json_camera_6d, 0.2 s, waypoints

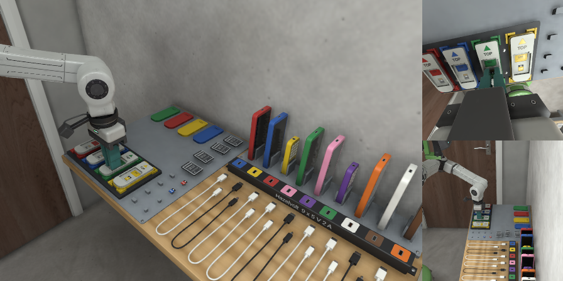R -256 56 799, -2 82 58, 74 40 -54, 10. Base. Camera 544, 2 -82 -58
{"arm": {"position": [-0.256, 0.056, 0.799], "rotation": [0.669, -0.420, 0.613, 0.743, 0.398, -0.539], "gripper": 0.010}, "base": [0.000, 0.000, 0.000]}

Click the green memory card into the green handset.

{"arm": {"position": [-0.256, 0.059, 0.801], "rotation": [0.669, -0.421, 0.613, 0.743, 0.397, -0.539], "gripper": 0.007}, "base": [0.000, 0.000, 0.000]}
